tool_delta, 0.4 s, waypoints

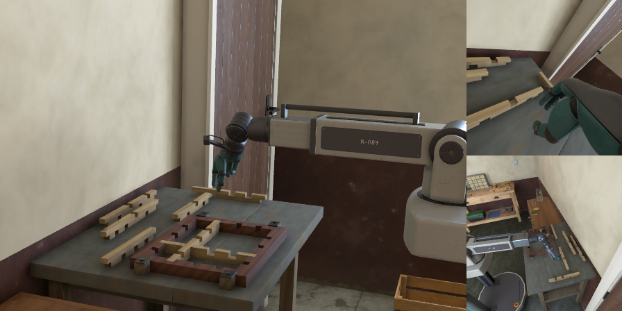R -30 528 1955, -14 99 -2, -15 0 99, 31, tips 15 24 122, 24 71 123, 6 71 123, -8 31 78, -18 32 70. Base. Camera 614, 1 22 98, 100 -3 0

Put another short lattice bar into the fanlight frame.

R464614499488526543499t500500500i500500500m500500500r500500499l500500500
